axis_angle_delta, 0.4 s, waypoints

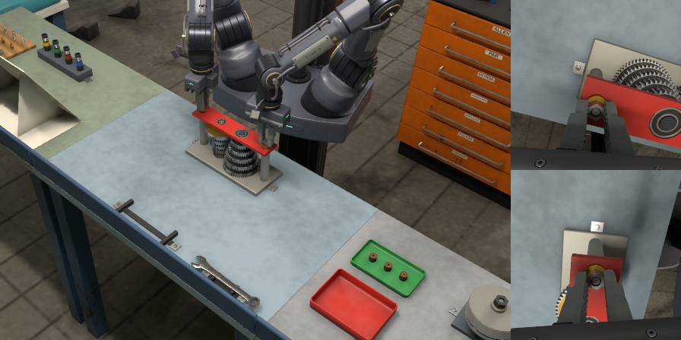R 324 -151 163, -1 0 -100, -100 4 1, 16. L 382 82 163, -1 0 -100, -3 -100 0, 16. Base. Camera 1572 600 1246, -67 -31 -68, -44 90 3

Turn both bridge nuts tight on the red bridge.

right position: 0.0 -0.1 0.0; rotation: -0.76 -0.05 0.65 0.6; gripper: 2.6
left position: 0.1 0.0 0.0; rotation: -0.51 -0.85 0.12 0.2; gripper: 3.1
base: 0.0 0.0 0.0
